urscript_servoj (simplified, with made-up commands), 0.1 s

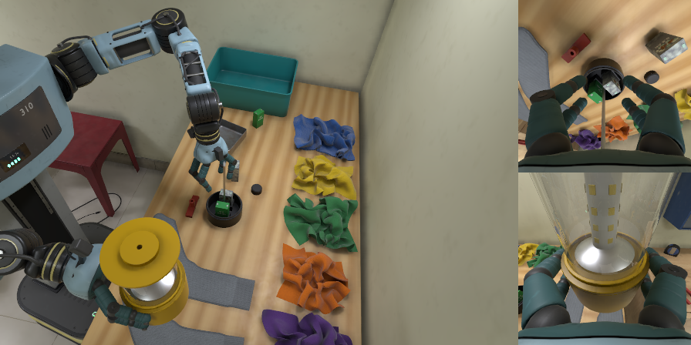R joints 61 64 -53 128 29 -53 147, 583 -179 277, 93 26 -26, 26 -96 -1, 97, tips 18 -56 131, 19 58 131, -19 57 132, -19 -56 132. L joints 111 50 -111 104 97 -73 -65, 507 192 116, 16 -8 -98, 45 89 0, 49, tips 19 32 131, 19 -33 131, -19 -34 131, -19 34 131. Torso joints 620. Base. Camera 796 -346 847, -19 63 -75, 92 38 8
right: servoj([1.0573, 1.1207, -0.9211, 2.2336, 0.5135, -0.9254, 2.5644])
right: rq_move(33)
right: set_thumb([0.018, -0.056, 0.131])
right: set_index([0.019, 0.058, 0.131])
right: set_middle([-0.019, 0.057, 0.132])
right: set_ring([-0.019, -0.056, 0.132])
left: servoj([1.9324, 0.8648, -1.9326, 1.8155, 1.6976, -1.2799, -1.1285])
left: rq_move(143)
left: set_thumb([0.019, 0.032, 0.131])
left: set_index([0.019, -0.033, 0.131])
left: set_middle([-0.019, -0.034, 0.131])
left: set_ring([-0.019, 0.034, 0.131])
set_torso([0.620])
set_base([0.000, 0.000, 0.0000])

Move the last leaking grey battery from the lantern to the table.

right: servoj([1.0605, 1.1198, -0.9200, 2.2338, 0.5163, -0.9290, 2.5630])
right: rq_move(66)
right: set_thumb([0.018, -0.021, 0.131])
right: set_index([0.020, 0.011, 0.129])
right: set_middle([-0.018, 0.015, 0.130])
right: set_ring([-0.018, -0.014, 0.129])
left: servoj([1.8496, 0.8816, -1.8914, 1.6774, 1.7808, -1.2819, -1.8588])
set_base([0.000, 0.000, -0.0003])
